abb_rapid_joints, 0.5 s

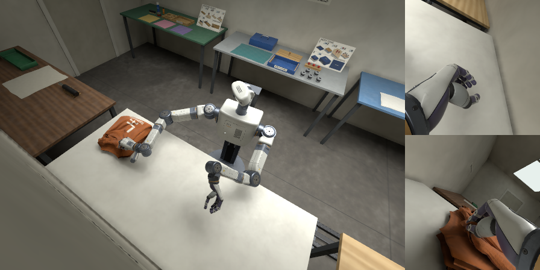R joints 62 62 -63 76 -5 -96 92, 580 -684 72, 6 -70 -71, 6 -71 71, 0, tips 15 38 125, 21 51 126, 2 50 127, -13 47 122, -28 49 109. L joints 69 3 -46 83 -1 -113 152, 710 73 175, 86 -18 -47, 1 -93 37, 24, tips 15 -27 124, 21 -66 125, 4 -67 125, -12 -67 122, -28 -69 109. Torso joints 523. Base. Camera 1035 116 1183, -59 -23 -77, -44 89 7
T_ROB_R: MoveAbsJ [61.9,61.7,-62.7,75.5,-4.7,-96.0,92.0], vmax, fine, tool0;
T_ROB_R: g_MoveTo 0.0;
T_ROB_R: Set_thumb [15.0,38.3,125.1];
T_ROB_R: Set_index [21.4,50.5,125.7];
T_ROB_R: Set_middle [2.2,50.2,126.9];
T_ROB_R: Set_ring [-12.9,47.1,122.0];
T_ROB_R: Set_little [-27.9,49.3,109.2];
T_ROB_L: MoveAbsJ [69.3,3.2,-46.2,83.2,-1.4,-112.6,152.0], vmax, fine, tool0;
T_ROB_L: g_MoveTo 24.1;
T_ROB_L: Set_thumb [14.8,-27.4,124.2];
T_ROB_L: Set_index [20.7,-66.1,125.2];
T_ROB_L: Set_middle [3.7,-66.9,124.9];
T_ROB_L: Set_ring [-12.1,-67.1,121.6];
T_ROB_L: Set_little [-27.5,-69.0,109.2];
Set_torso [522.6];
Set_base [0.0,0.0,0.0];

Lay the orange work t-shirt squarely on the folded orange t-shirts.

T_ROB_R: MoveAbsJ [62.2,61.8,-62.5,75.8,-4.7,-96.3,91.5], vmax, fine, tool0;
T_ROB_R: Set_thumb [21.0,79.5,102.4];
T_ROB_R: Set_index [18.4,27.4,113.7];
T_ROB_R: Set_middle [5.5,36.3,119.1];
T_ROB_R: Set_ring [-12.9,47.4,121.9];
T_ROB_R: Set_little [-27.8,50.0,109.2];
T_ROB_L: g_MoveTo 23.9;
T_ROB_L: Set_thumb [14.7,-27.1,124.2];
T_ROB_L: Set_index [20.7,-65.9,125.1];
T_ROB_L: Set_middle [3.9,-67.1,124.8];
T_ROB_L: Set_ring [-12.2,-67.7,121.6];
T_ROB_L: Set_little [-27.8,-69.0,109.1];
